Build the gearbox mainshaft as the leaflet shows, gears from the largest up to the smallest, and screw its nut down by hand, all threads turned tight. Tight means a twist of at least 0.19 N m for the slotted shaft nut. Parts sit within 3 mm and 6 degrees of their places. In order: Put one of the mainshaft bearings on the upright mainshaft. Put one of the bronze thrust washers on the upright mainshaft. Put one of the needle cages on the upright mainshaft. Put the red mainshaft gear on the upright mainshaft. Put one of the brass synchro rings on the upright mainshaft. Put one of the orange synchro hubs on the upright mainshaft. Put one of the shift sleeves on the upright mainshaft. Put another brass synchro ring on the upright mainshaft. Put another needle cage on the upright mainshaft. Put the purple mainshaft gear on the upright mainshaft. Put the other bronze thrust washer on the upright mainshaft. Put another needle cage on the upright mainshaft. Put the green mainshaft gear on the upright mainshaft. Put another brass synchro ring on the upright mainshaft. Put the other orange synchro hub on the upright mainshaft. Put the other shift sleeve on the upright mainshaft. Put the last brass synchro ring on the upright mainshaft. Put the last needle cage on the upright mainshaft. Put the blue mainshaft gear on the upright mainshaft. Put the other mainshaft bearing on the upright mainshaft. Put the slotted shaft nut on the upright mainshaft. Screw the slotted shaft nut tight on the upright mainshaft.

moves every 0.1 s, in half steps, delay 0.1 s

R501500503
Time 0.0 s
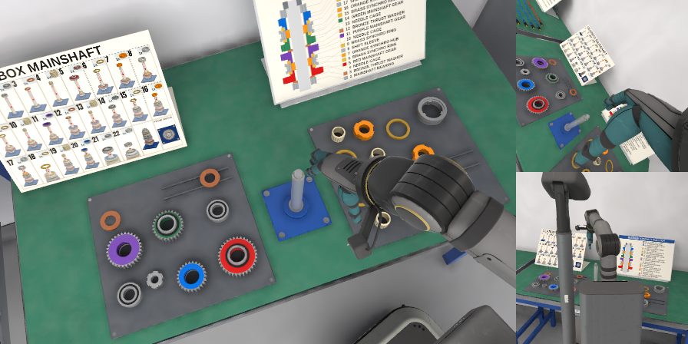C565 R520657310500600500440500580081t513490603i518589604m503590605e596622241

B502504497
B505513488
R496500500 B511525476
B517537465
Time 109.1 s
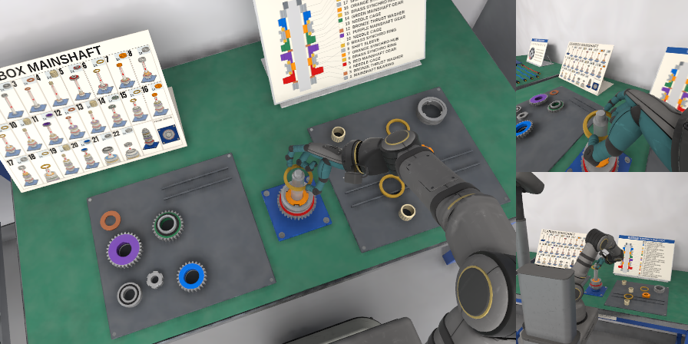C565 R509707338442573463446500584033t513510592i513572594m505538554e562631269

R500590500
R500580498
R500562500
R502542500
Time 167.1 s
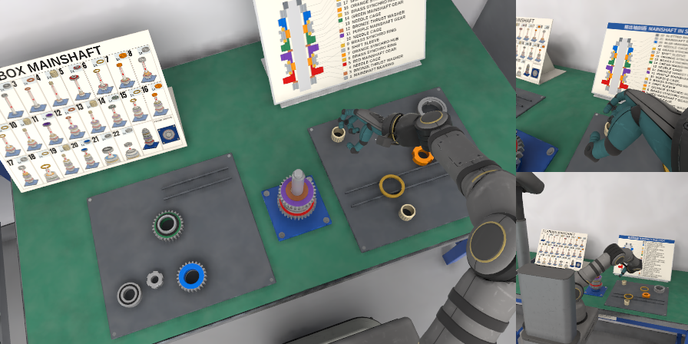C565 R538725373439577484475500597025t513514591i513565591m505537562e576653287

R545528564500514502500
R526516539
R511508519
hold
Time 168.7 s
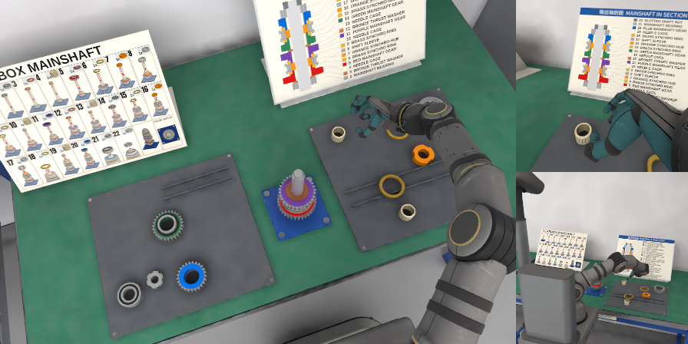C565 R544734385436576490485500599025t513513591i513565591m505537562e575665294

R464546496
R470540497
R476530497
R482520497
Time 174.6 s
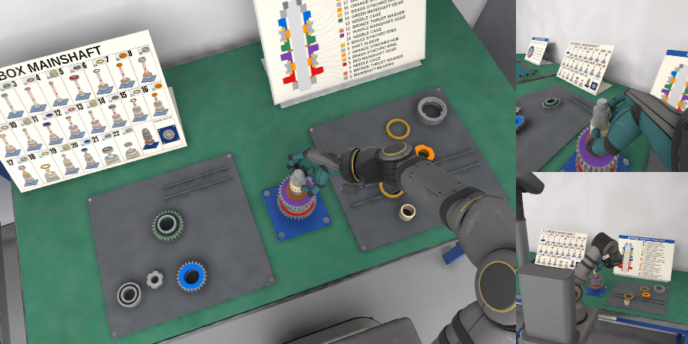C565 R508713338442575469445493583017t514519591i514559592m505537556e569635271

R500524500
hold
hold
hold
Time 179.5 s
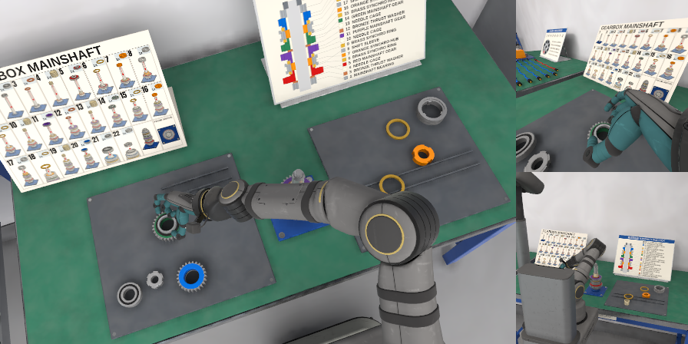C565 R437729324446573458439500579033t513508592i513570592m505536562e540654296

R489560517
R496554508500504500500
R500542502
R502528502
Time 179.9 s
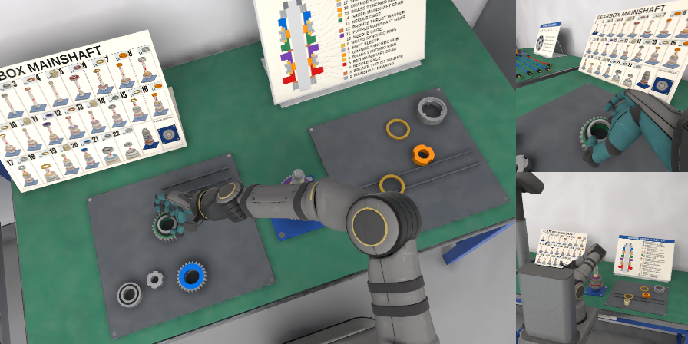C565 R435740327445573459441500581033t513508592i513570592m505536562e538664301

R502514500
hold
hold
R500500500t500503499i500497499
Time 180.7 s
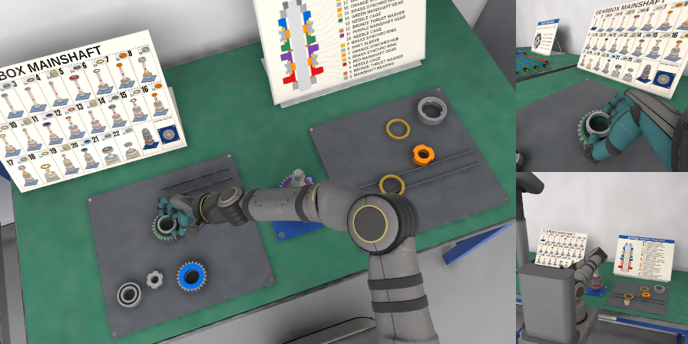C565 R435744328444573460442500581026t513512591i513566592m505536562e539669303

Ri500500499
hold
Rt500503499i501495498
Rt500510497i502487496m500500498
Rt501517495i503480493m500500497
Rt501519494i503480492
R502496500i504480492m500500497
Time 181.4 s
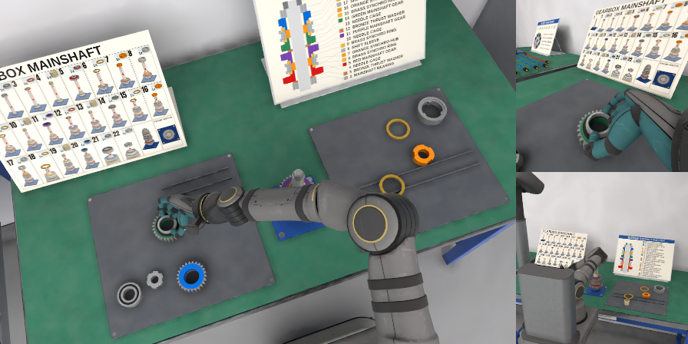C565 R435744328444573460442500581024t513514591i513564591m505537561e539669303

R502494500t501520493i504480491m500500497
hold
Rm500500497
hold
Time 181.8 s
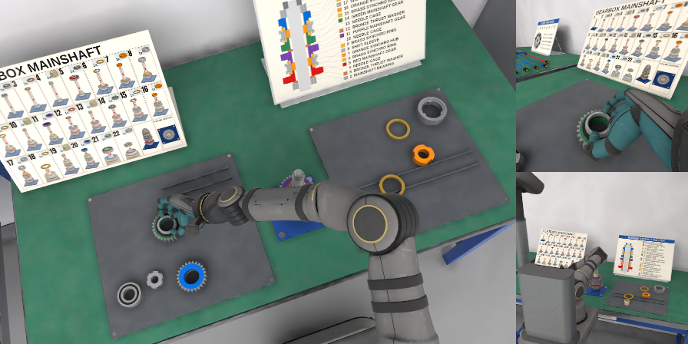C565 R435743328444573460442500581024t513514592i515564592m505537557e539668302

hold
R502482500t502520492m500500498
R502464500
R504448500
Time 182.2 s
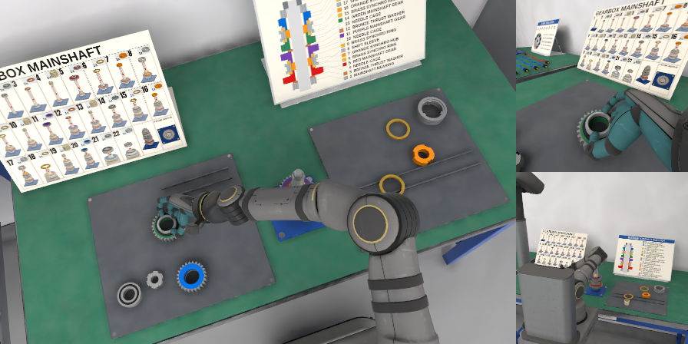C565 R435742328444573460442500581023t513514592i515564592m505537555e539667302

R510434500m500501498
R520424503
R534414506
R552408509
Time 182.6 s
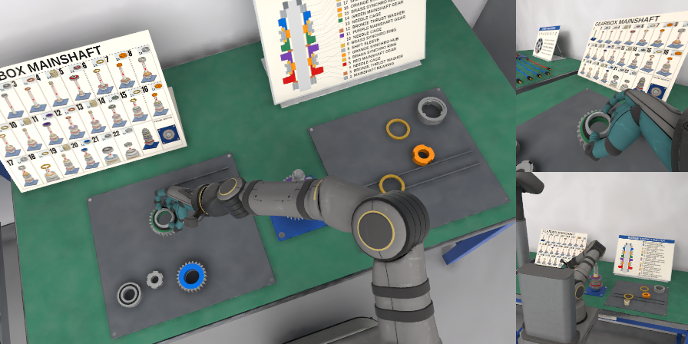C565 R437730328444573460442500581024t513514592i515564592m505538553e539657298

R570406511
R583406514500502500500
R589408514
R591408515500502500500
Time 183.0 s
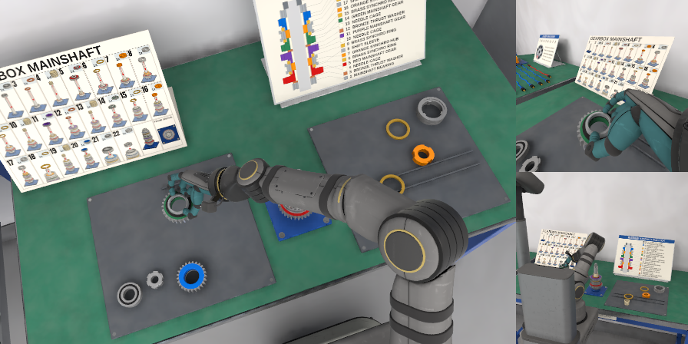C565 R449714330444573461443500582024t513514592i515564592m505538553e545643288

R591408513
R591410513
R595412515498502500500
R601424517
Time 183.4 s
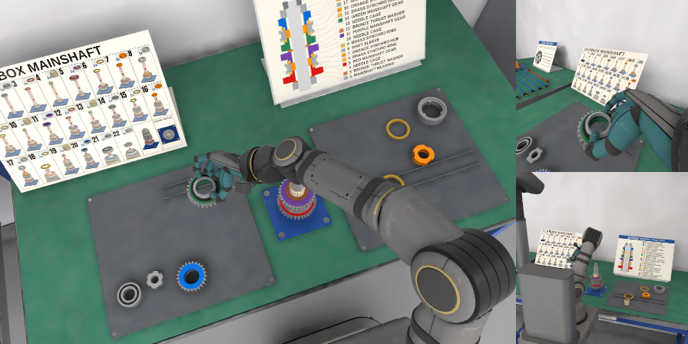C565 R463699332443573461443500582024t513514592i515564592m505538553e551632275

R609440519t503520491i502480491
R617466520500502500500
R623488520
R623508520
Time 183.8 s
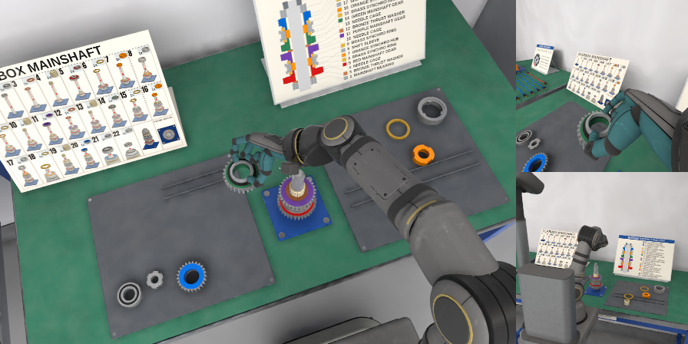C565 R485688335443573462445500583024t514515592i513564592m505538553e553627265

R617516520
R599518517
R580514512
R548508506
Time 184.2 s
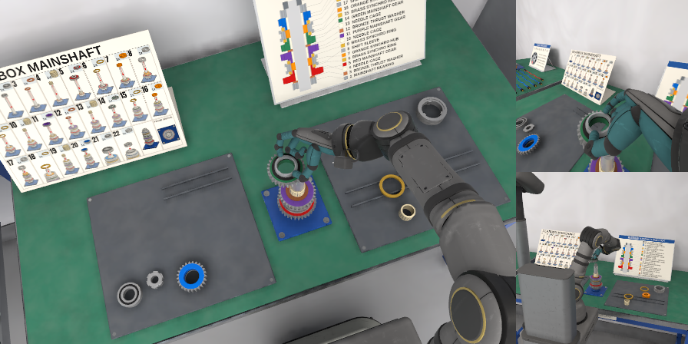C565 R505691338443573462445500583024t514515592i513565592m505538553e558628264

hold
hold
hold
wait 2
R504502502500502506500
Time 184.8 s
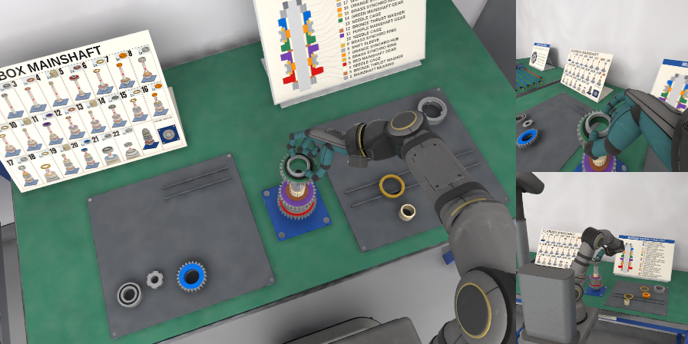C565 R509692338443573462445500583024t514515592i513565592m505538553e560628264

R506508502502502510500
R506524500
R502542500500500504500
R500562500
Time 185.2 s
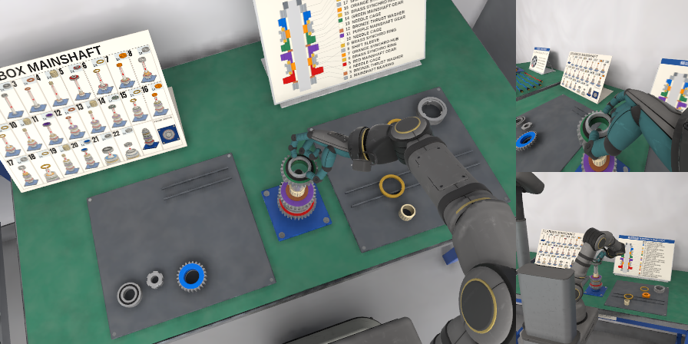C565 R509695338439570463446497584024t514515592i513565592m505538553e561629265

R500574500
R502570500
R502558500
R500544500
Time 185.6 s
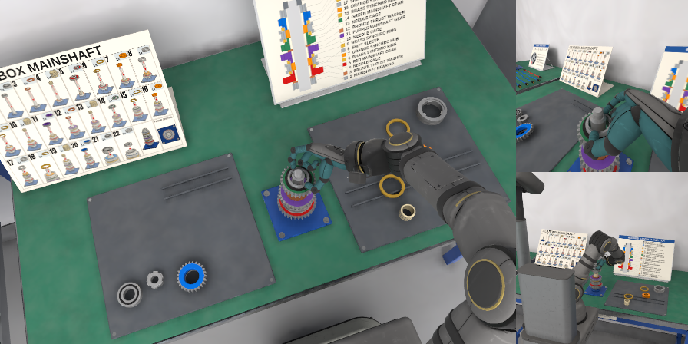C565 R509708338439570462445497584024t514515592i513565592m505538553e565633271

R500534500
R500530500
R502526500
R502518500
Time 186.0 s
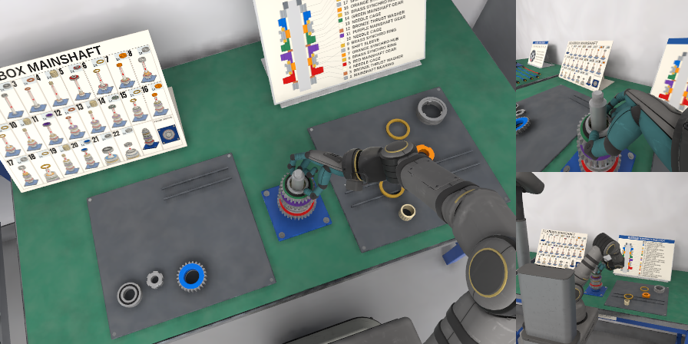C565 R509714338439570462445497584024t514515592i513565592m505538553e568637275

hold
hold
Rt500519492i504478491
hold
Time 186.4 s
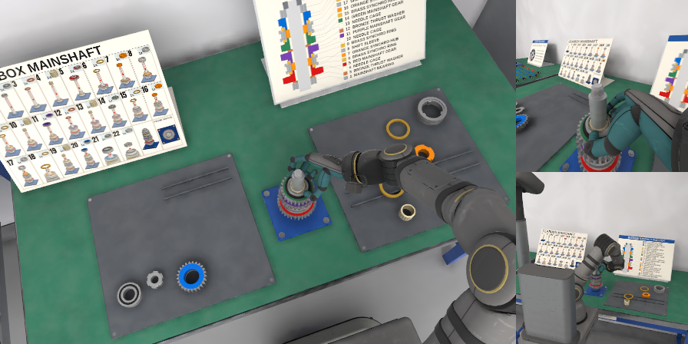C565 R509717338439570462445497584024t514515592i513565592m505538553e569638276

R500498500t500515495i503483494
Rt501505498i501494498
Rt501499500i500500499
Rt501498500i500502499
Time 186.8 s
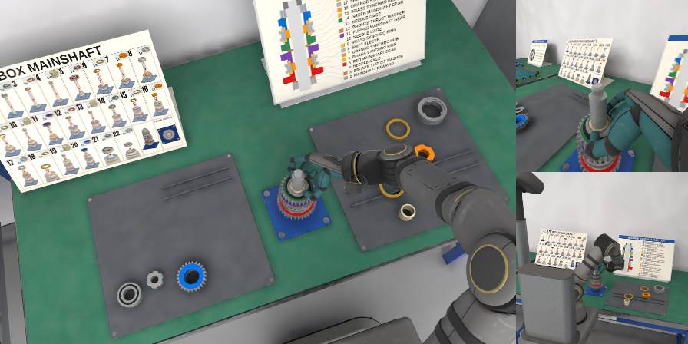C565 R509717338439570462445497584024t513515592i513565593m505538553e569638276

Rt501498500i500503500
Rt500496500i499505500m500499502
Rt499494501i499505501m500500505
Rm500500505
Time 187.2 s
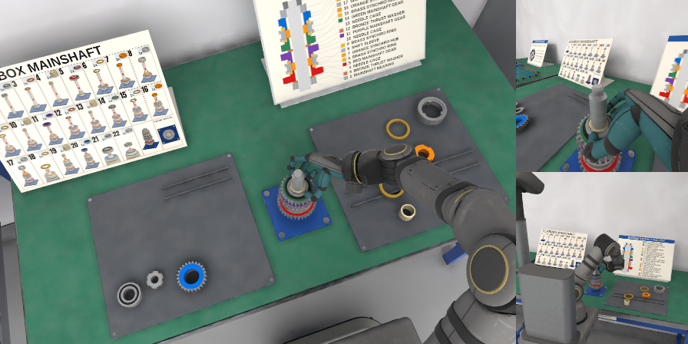C565 R509716338439570463445497584027t514513592i513567592m505537553e569638276

Rt499497500i500502500m500500505
Rm500500505
hold
Rm500500503
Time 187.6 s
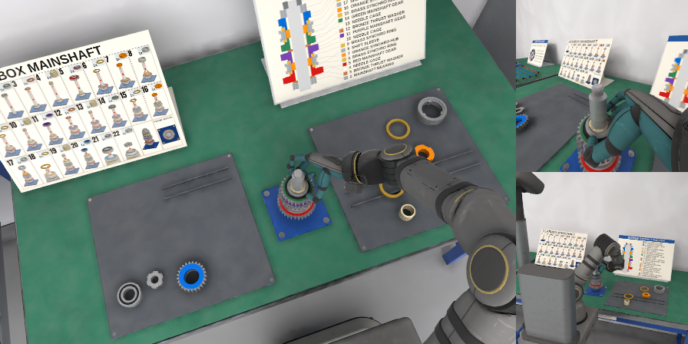C565 R509716338439570463445497584033t513508592i513571593m505537560e569638276

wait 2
R513480511
R531462520t500497503i500503503
R558460537500506500500t500496504i500504505
R580472548500514500500
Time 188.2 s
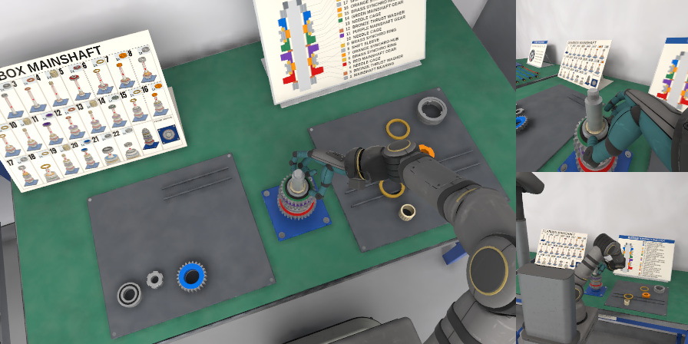C565 R512714340439570463445497584034t513508592i513571593m505537562e568637275

R595494559500524500500t500498503
R603514563500530498500
R607530565498534498500
R605538565498536498500
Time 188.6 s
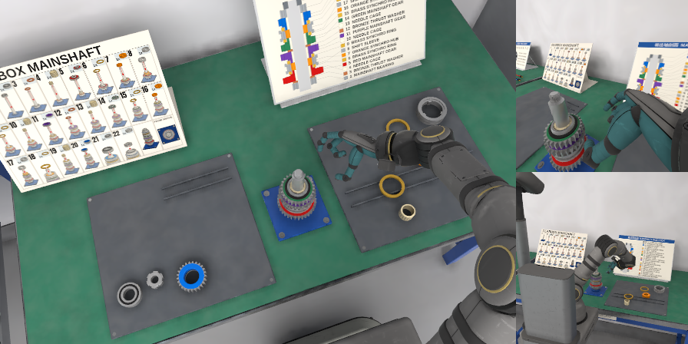C565 R527711350435570470456498590040t513504597i513575597m505537562e572639275

R603542565498540498500
R603542563500542496500
R605542563500542496500
R605540563500540496500
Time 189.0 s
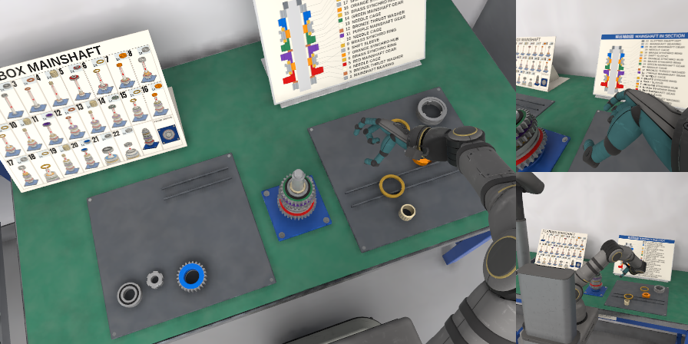C565 R546718362431571485479499598039t513504597i513575598m505537562e577645278

R603540565500540498500
R601542565500538498500
R601542565498536496500
R599540565500532496500
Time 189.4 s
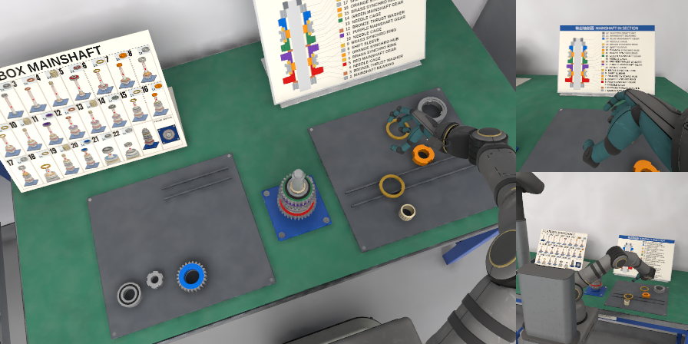C565 R566726374430572502503500600039t513504597i513575598m505537562e582653282

R587534556500524496500
R570528545500516498500
R543518528
R517508515
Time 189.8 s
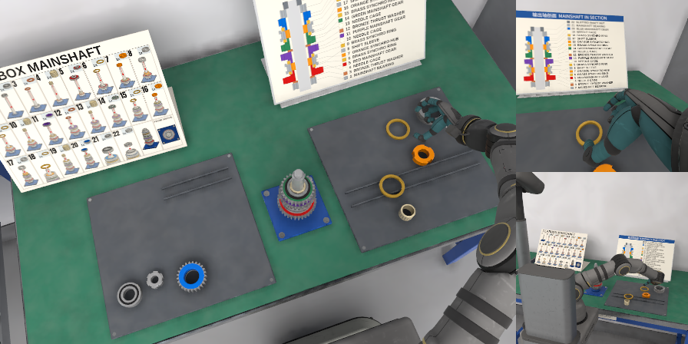C565 R582733384433573512519501598039t513504597i513575598m505537562e584665288

hold
hold
hold
hold
hold
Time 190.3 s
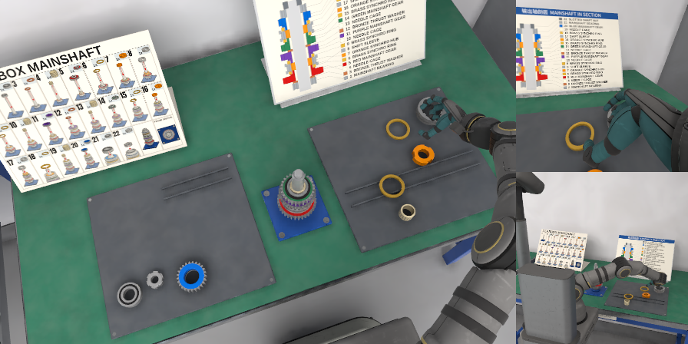C565 R584734386433573513520500598039t513504597i513575598m505537562e584668289

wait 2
R486512503
R474526505
R462540506
R460546508
R462544508
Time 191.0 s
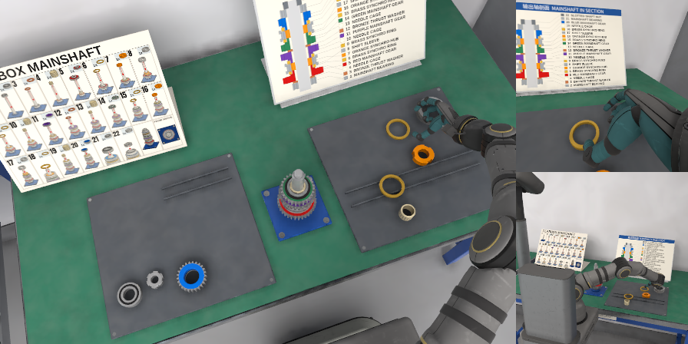C565 R581738387433573513520500598039t513504597i513575598m505537562e584669290

R466538506
R476528503
R484518503
R492510502
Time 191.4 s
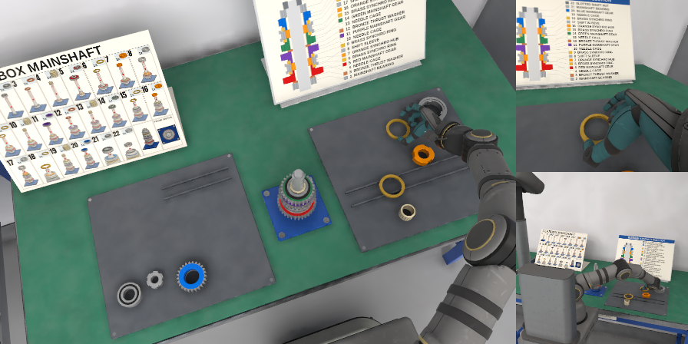C565 R575745388433573513520500598039t513504597i513575598m505537562e583672292

R496504502
hold
hold
hold
R500502500
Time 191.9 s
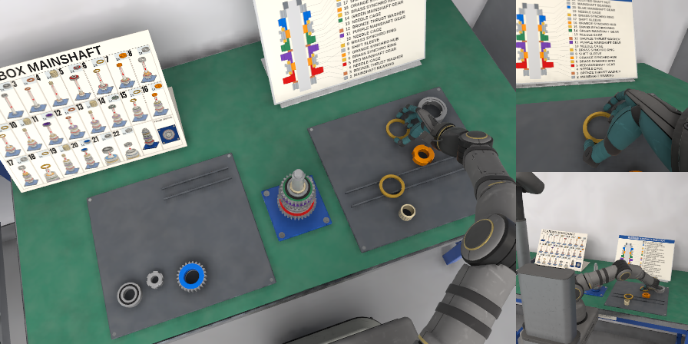C565 R573746388433573513520500598039t513504597i513575598m505537562e583673292

R500504500
R500506500
R500506500
R500506500
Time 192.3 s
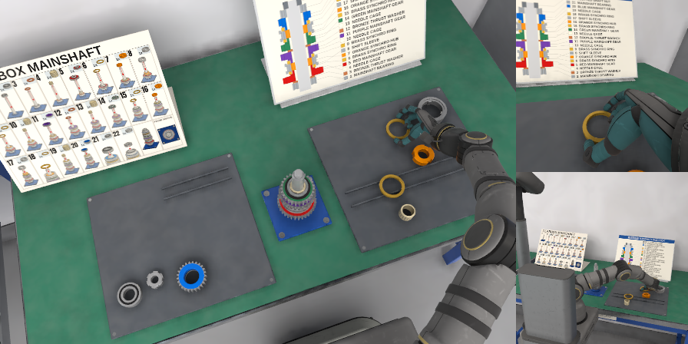C565 R574747388433573513520500598039t513504597i513575598m505537562e583673292

R500506500
R500500500
hold
Rt499500500
Ri499501501
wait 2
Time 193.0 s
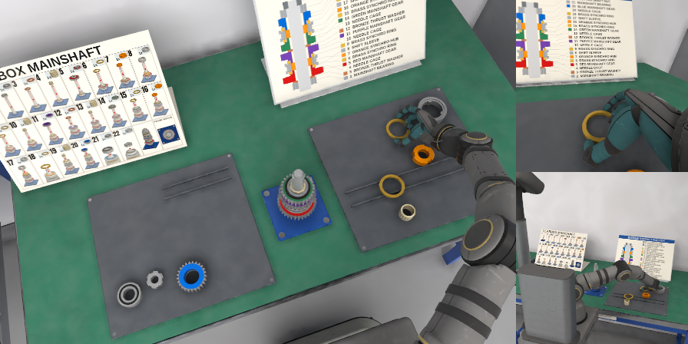C565 R574747388433573514520500598039t513504597i513575598m505537562e583674292

R498500500
Rt500502497i500498497
R498498500t500505494i500496494
hold
Rt500504496i500496496
Rt500506498i500495498
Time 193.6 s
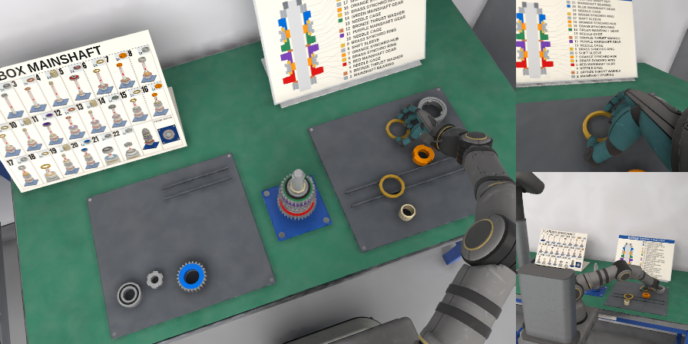C565 R573747388433573513520500598033t513508592i513571593m505537562e583673292

Rt500502500i500498500
Rt500504500i501495500m500500498
Ri501493500m500500497
hold
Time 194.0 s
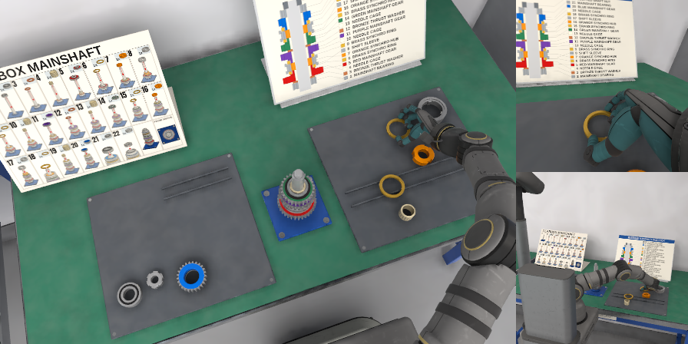C565 R573747388433573513520500598033t513509592i513572593m505537561e583673292

Ri501494499m500500497
hold
hold
R498484500m500500497
R494468498
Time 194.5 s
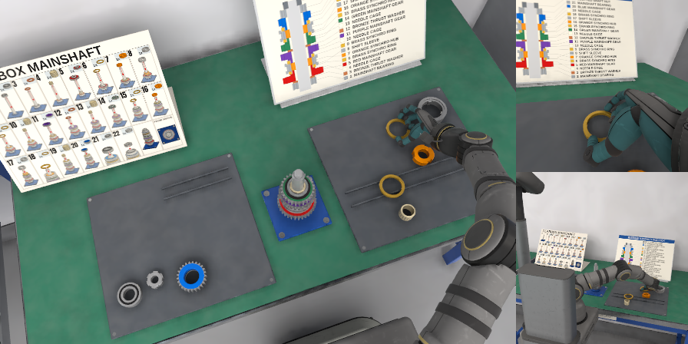C565 R573747388433573513520500598033t513509592i513571593m505537558e583673292

R487450489500498500500
R477442481500496500500
R462432468500490500500
R446426459500482500500
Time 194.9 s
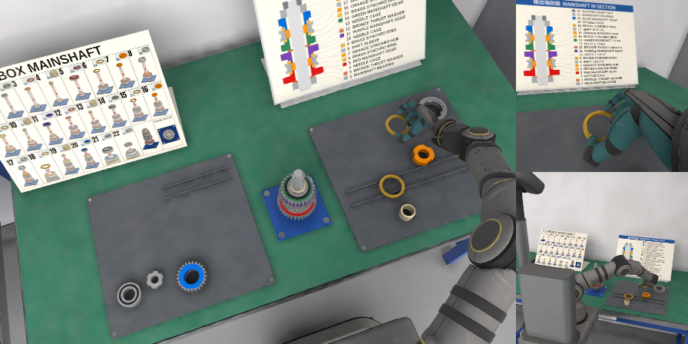C565 R571738386433573513519500598033t513509592i513571593m505537555e582666290

R432422451500476500500
R427422444500472500500
R425422442500470502500
R423424442498466502500
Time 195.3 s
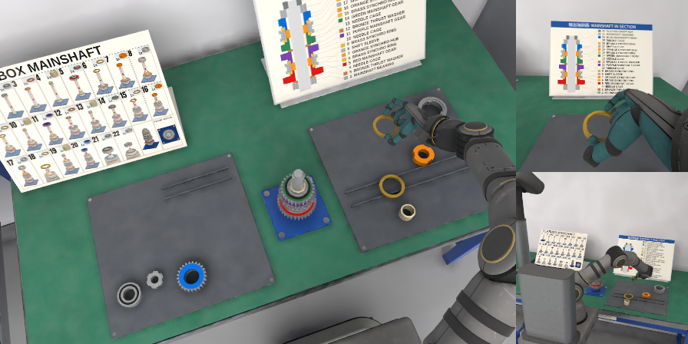C565 R559724377432573504505500600033t513509592i513571593m505537555e580653284

R423422444498464500500
R423422444498464500500
R423422444500464500500
R423424442500464502500
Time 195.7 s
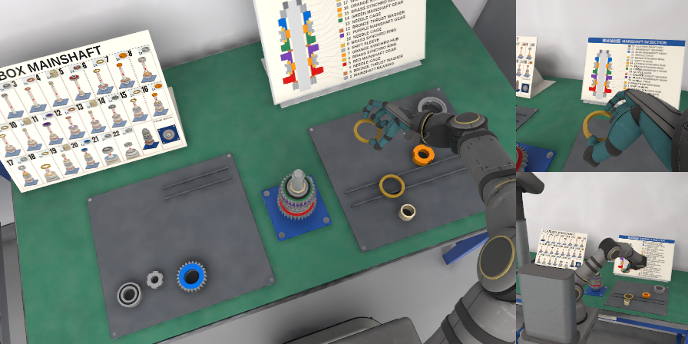C565 R545710366433573489484500599033t513509592i513571593m505537555e574642278

R421424442498464502500
R421428440498464502500
R415442438498466500500
R409458433500468500500
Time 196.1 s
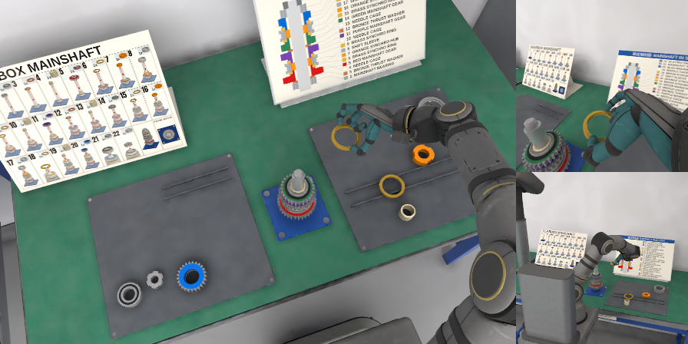C565 R533698357436573477466500594033t513509592i513571593m505537555e568635272

R407480431500472500500
R411498434500476502500
R427508444498482502500
R442510457
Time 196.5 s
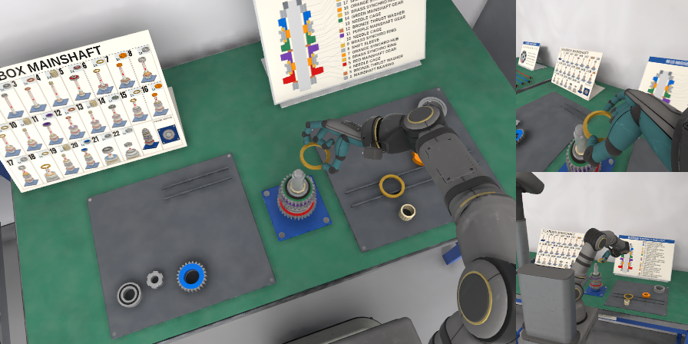C565 R514694343441573465448500586033t513509592i513571593m505537555e561630267

R467506474
R487502487500498500500
R498500498
hold
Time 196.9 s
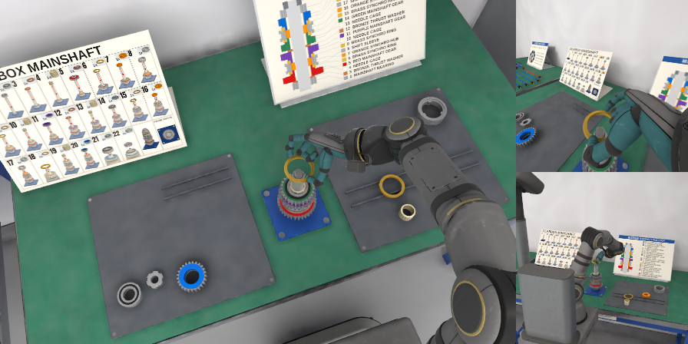C565 R509695338443573463446500584033t513509592i513571593m505537555e559628265

hold
hold
R500502500502500494500
R498508498504500490500
R498522498
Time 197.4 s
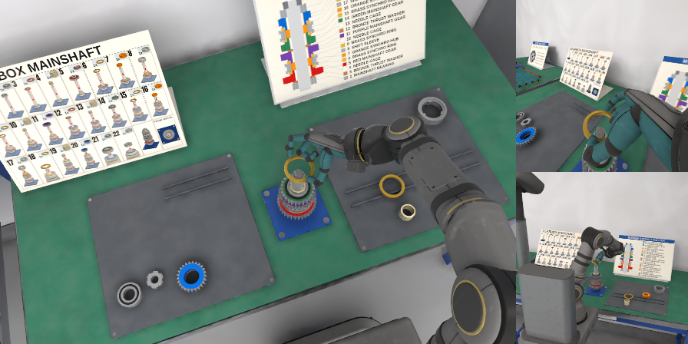C565 R509695338443573463445500584033t513509592i513571593m505537555e558628265

R500536500
R500556502500500498500
R500570500
R500572500
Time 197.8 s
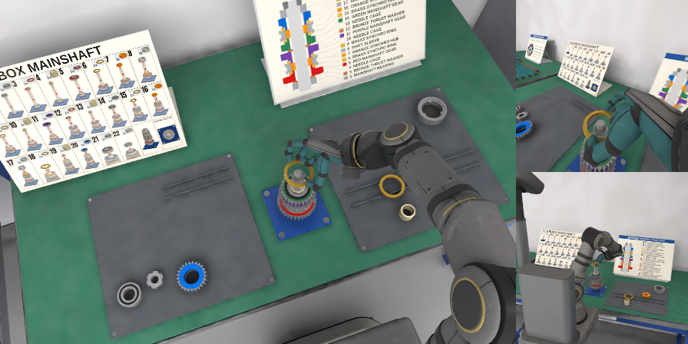C565 R508701338446576464445501584033t513509592i513571593m505537555e559629267

R500564500
R500552500
R500538500
R500520500
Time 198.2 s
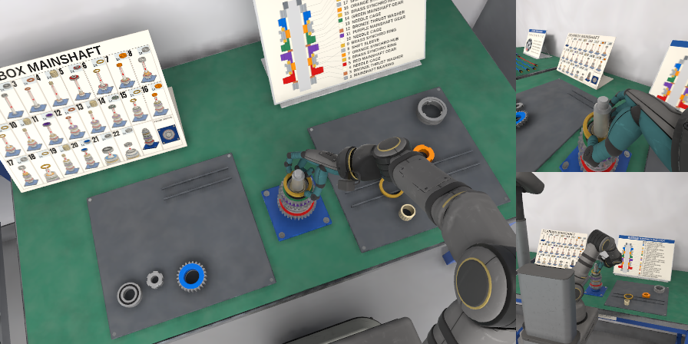C565 R508714338446576464445501584033t513509592i513571593m505537555e563633272

hold
hold
hold
Rt500502500i500497500
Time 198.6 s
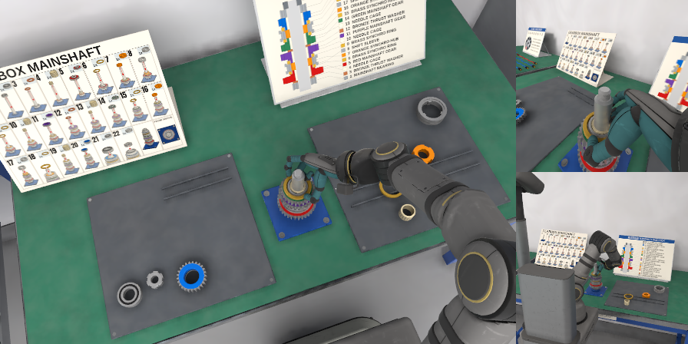C565 R508716338446576464445501584033t513509592i513571593m505537555e564634274

Rt501500500i500499500
Rt500499501i500501501
Rt501498502i500502502
Rt499497504i500503504
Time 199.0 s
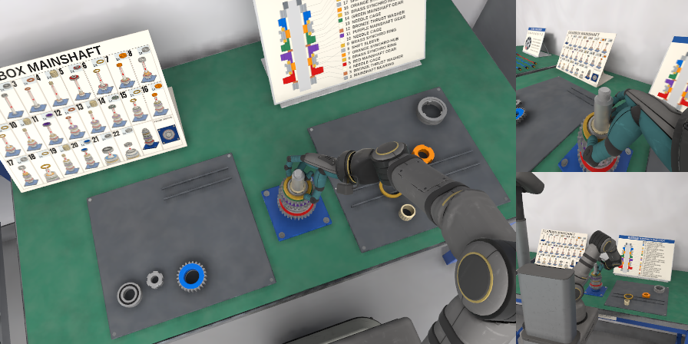C565 R508716338446576464445501584035t513507593i513573594m505537555e563634274

Rt500497503i500502503m500500503
Rt499498502m500500505
Rm500500505
Rm500500502
Rm500500502
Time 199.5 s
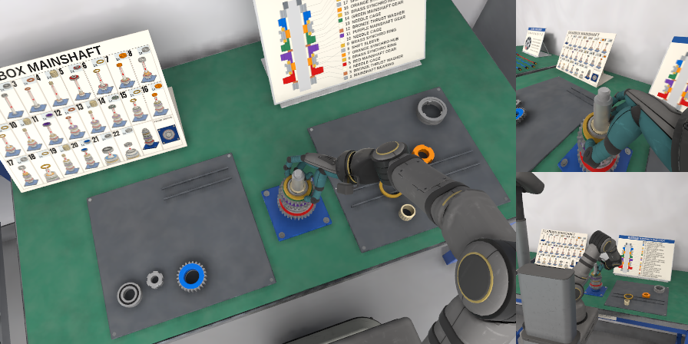C565 R509716338446576464445501584038t513505596i513574597m505537559e564634274

Rm500500503
hold
Rm500500503
Rm500500503
R500488502t500497503i500503503
R504462502
R510432504500506500500t500496505i500505506
R518406507500516500500t500493506i500506506
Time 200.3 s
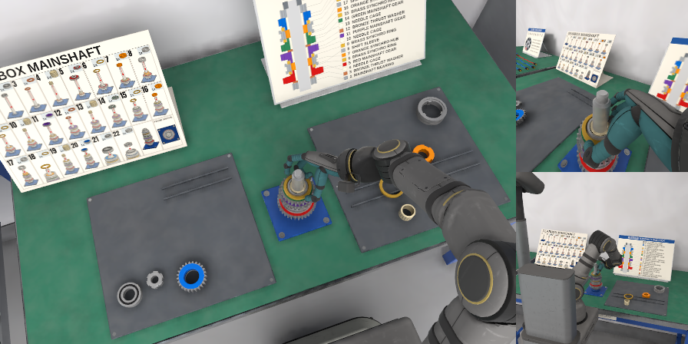C565 R509714338446576464445501584041t512503598i513577599m505537563e563633272

R533398512500526498500t501494505m500500499
R557404517500534498500i500503502
R579426522498540498500t500499501
R595454523498542500500
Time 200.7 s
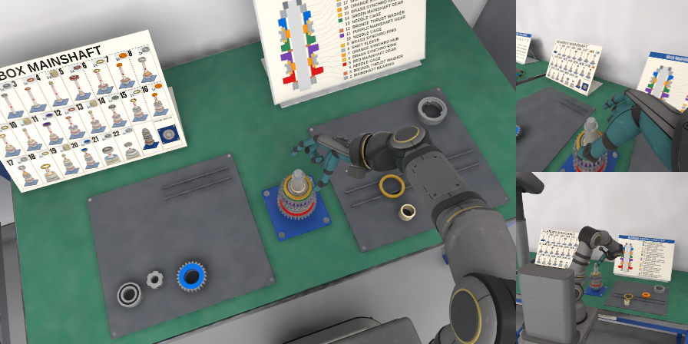C565 R514697340443577472458501591052t513496604i513583605m505537563e556626261

R601478523500542498500
R603494523500542498500t500499500
R599500523500542498500
R593500521498542498500
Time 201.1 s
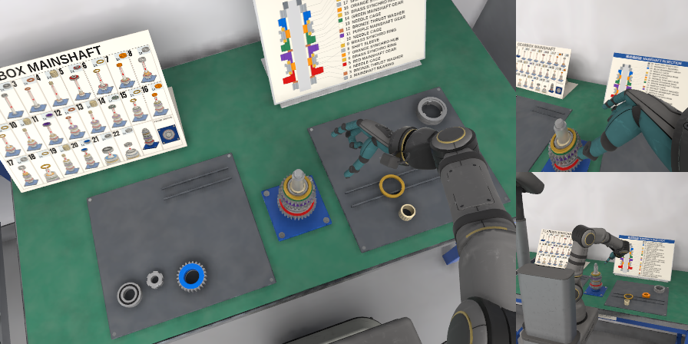C565 R532690345438577488483502599052t513496604i513584605m505537563e554624255

R591500521498542498500
R589500520500542496500
R589500520500544496500
R587500518500544496500
